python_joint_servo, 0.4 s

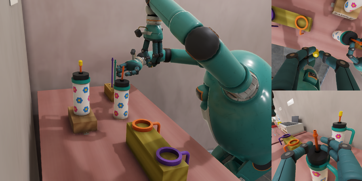R joints 93 57 -60 108 103 -12 73, 540 87 216, 27 96 -11, 96 -27 -2, 19, tips 0 -18 145, 12 17 147, -12 17 146. L joints 143 78 -79 102 -55 109 14, 414 210 306, 1 0 -100, 67 -74 0, 5, tips 0 12 146, 12 -10 146, -12 -10 146. Torso joints 409. Base. Camera 360 1142 527, 11 -93 -34, -99 -13 5
right.servo_j([1.617, 0.993, -1.056, 1.886, 1.805, -0.211, 1.280])
right.gripper.move(0.019)
right.move_thumb(0.000, -0.018, 0.145)
right.move_index(0.012, 0.017, 0.147)
right.move_middle(-0.012, 0.017, 0.146)
left.servo_j([2.500, 1.355, -1.372, 1.783, -0.960, 1.899, 0.240])
left.gripper.move(0.005)
left.move_thumb(0.000, 0.012, 0.146)
left.move_index(0.012, -0.010, 0.146)
left.move_middle(-0.012, -0.010, 0.146)
torso.move(0.409)
base.move(0.000, 0.000, 0.000)

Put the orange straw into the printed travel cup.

right.servo_j([1.558, 1.034, -0.988, 1.922, 1.854, -0.248, 1.224])
right.gripper.move(0.020)
right.move_thumb(0.000, -0.019, 0.145)
right.move_index(0.012, 0.018, 0.147)
left.servo_j([2.504, 1.261, -1.385, 1.682, -0.981, 1.899, 0.299])
left.gripper.move(0.000)
left.move_thumb(0.000, 0.005, 0.142)
left.move_index(0.012, 0.000, 0.142)
left.move_middle(-0.012, -0.006, 0.145)
